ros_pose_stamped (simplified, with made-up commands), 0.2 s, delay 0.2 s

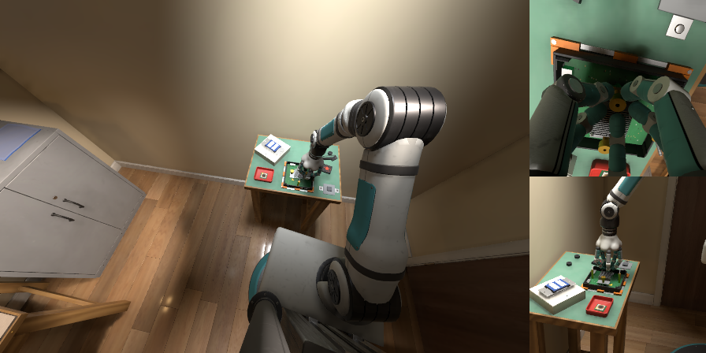R 537 147 54, 0 0 -100, -84 55 1, 24, tips 0 -20 146, 18 -6 146, 12 16 146, -12 16 146, -19 -6 146. Camera 7 209 834, 48 16 -86, 31 -95 0
pose: {position: {x: 0.5369, y: 0.1466, z: 0.0544}, orientation: {x: 0.476, y: -0.880, z: -0.003, w: 0.001}}
gripper: {position: 0.0244}
thumb: {thumb_x: 0.0000, thumb_y: -0.0200, thumb_z: 0.1461}
index: {index_x: 0.0184, index_y: -0.0060, index_z: 0.1460}
middle: {middle_x: 0.0122, middle_y: 0.0158, middle_z: 0.1463}
ring: {ring_x: -0.0125, ring_y: 0.0163, ring_z: 0.1461}
little: {little_x: -0.0192, little_y: -0.0062, little_z: 0.1462}

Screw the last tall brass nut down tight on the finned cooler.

pose: {position: {x: 0.5372, y: 0.1469, z: 0.0516}, orientation: {x: 0.717, y: -0.698, z: -0.002, w: -0.001}}
gripper: {position: 0.0231}
thumb: {thumb_x: 0.0000, thumb_y: -0.0194, thumb_z: 0.1461}
index: {index_x: 0.0170, index_y: -0.0054, index_z: 0.1460}
middle: {middle_x: 0.0102, middle_y: 0.0143, middle_z: 0.1463}
ring: {ring_x: -0.0123, ring_y: 0.0159, ring_z: 0.1460}
little: {little_x: -0.0177, little_y: -0.0057, little_z: 0.1462}
